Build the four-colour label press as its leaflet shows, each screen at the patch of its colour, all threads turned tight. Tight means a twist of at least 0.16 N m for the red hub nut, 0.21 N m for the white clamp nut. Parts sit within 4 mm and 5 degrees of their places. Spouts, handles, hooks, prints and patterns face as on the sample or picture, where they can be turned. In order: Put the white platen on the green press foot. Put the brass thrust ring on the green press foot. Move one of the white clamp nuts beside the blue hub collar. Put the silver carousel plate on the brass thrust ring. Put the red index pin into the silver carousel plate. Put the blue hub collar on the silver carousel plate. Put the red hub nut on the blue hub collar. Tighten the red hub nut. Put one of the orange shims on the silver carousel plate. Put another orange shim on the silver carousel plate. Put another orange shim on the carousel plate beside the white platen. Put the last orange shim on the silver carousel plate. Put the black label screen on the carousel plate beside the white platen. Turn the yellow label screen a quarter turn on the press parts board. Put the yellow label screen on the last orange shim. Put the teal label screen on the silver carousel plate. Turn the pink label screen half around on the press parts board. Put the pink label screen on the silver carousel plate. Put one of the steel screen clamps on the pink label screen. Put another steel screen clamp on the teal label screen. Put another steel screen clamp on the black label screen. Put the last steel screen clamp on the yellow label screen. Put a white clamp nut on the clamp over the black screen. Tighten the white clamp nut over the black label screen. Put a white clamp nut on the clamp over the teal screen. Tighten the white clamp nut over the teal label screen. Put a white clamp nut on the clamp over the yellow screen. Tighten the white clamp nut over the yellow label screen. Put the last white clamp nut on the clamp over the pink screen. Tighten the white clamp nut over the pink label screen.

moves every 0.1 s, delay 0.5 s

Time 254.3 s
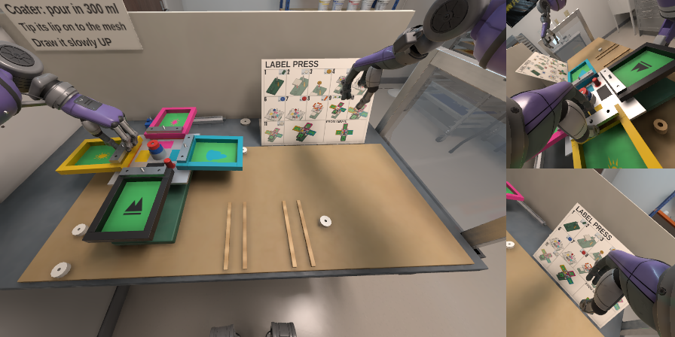C550 R568557365500600500470500595039t515520624i524573625m506574625r490540566e608512274 L406579340500600499400500495018t515470624i523437625m506436625r490457555e388530271 E497550

Lt501492498i500504499m500503499
Lt500501500i500499500m500499500
Lt500501500
Lt500501500i500498500m500498500
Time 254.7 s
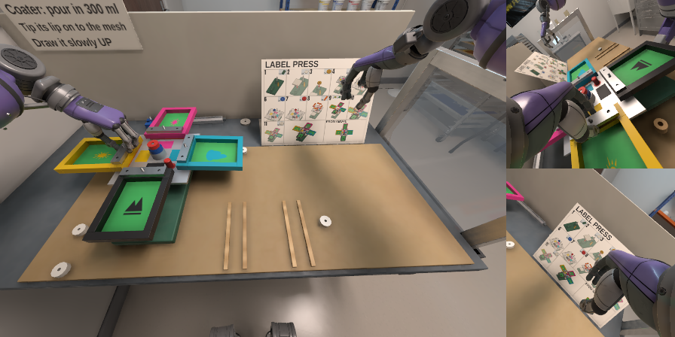C550 R568557365500600500470500595039t515520624i524573625m506574625r490540566e608512274 L406580340501600499400501495018t515470624i523437625m506437625r490457555e388530271 E497550

Lt500501500i500497500m500497501
Lt500503500i500496500m500495501
Lt500503499
Lt500502500m500499500r500501503
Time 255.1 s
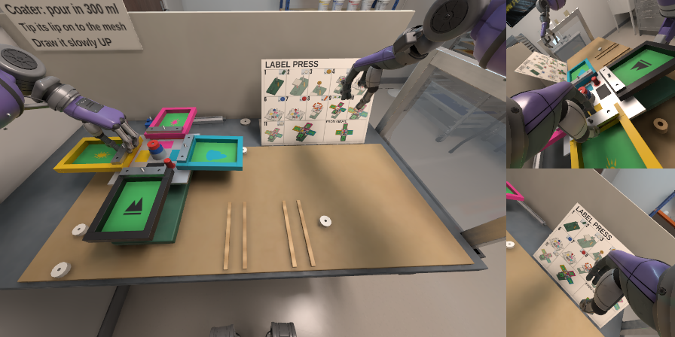C550 R568557365500600500470500595039t515520624i524573625m506574625r490540566e608512274 L406580340501600499400501495021t515472624i524436626m506436625r490457555e388530271 E497550

Lr500501505
L500498500r500501505
L500489500t500499500r500501506
L500479498500498500500t500502500i500497500m500497500r500501505
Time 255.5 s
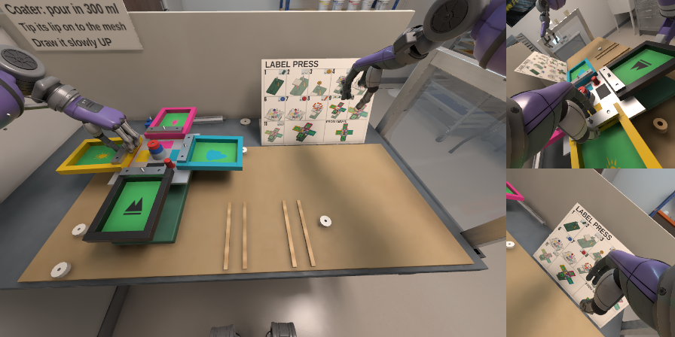C550 R568557365500600500470500595039t515520624i524573625m506574625r490540566e608512274 L406580340500600499400500495026t515474624i524433626m506433625r490457555e388530271 E497550

L498477489500493500500t500506500i500493500m500493500r500501504
L494481477500488500500m500493500e477490466
L490493463500483500500
L487503452500479500500
